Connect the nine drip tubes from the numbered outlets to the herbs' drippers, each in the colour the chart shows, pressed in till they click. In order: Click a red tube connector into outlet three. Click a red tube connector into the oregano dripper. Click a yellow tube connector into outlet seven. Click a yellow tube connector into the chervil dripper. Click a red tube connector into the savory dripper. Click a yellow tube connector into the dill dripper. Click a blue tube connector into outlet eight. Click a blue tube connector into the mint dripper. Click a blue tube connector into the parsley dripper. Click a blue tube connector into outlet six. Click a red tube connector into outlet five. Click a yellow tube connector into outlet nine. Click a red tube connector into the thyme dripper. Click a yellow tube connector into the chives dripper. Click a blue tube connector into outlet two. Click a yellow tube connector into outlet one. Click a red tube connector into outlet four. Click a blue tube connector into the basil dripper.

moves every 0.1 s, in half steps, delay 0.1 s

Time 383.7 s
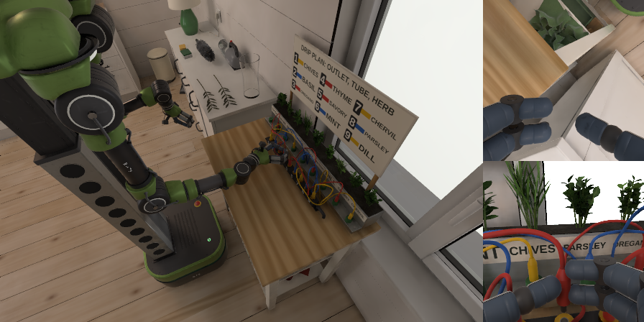C550 R535693421596506527527492404004t500490626i512510630m488510630e413662351 L418693471549587498424544547019t500518629i512483630m488483630e322645439

R496516500502500492500
R497518499
R499514498
R502510499
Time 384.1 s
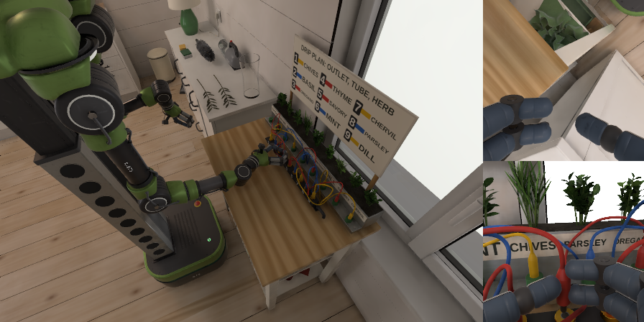C550 R534695421596502527527492404004t500490626i512510630m488510630e414662352 L418693471549587498424544547019t500518629i512483630m488483630e322645439

R504510500
R503510501
R503510501
R500510500
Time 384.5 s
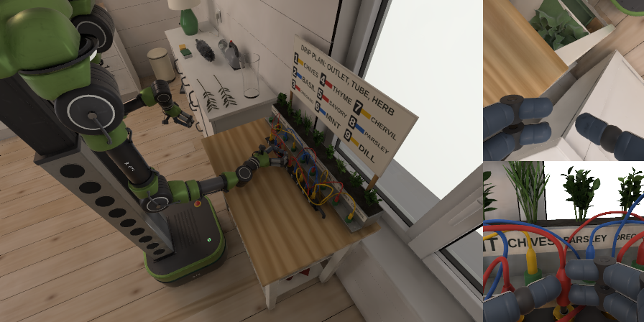C550 R535697421596502527527492404004t500490626i512510630m488510630e415662352 L418693471549587498424544547019t500518629i512483630m488483630e322645439

R500510500
hold
hold
hold
R500510500
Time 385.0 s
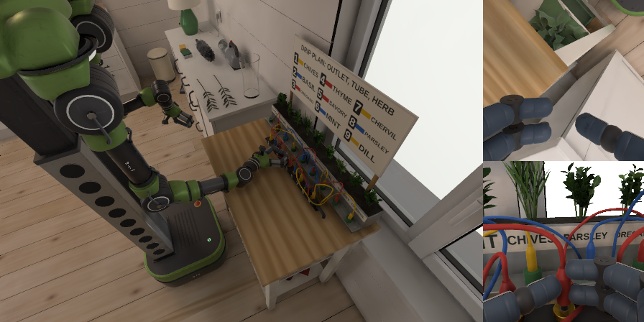C550 R535698421596502527527492404004t500490626i512510630m488510630e416662353 L418693471549587498424544547019t500518629i512483630m488483630e322645439

R498514501
R498516501
R497518499
R497522499
